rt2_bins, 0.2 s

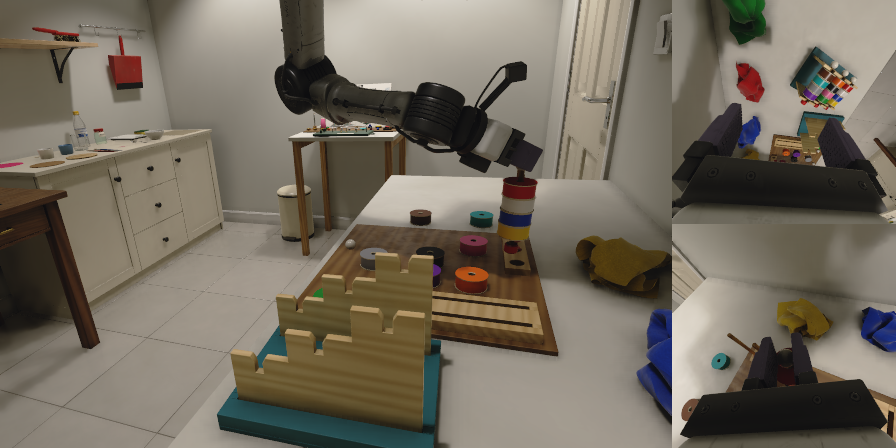R -56 77 213, -45 78 -43, 87 49 -3, 20. L 606 136 401, 0 0 -100, 0 -100 0, 94. Base. Camera 654 6 356, -88 -31 -35, -32 95 -6

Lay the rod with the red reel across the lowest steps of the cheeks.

0 158 109 132 113 144 115 255 128 128 128 128 128 128 0 128 128 128
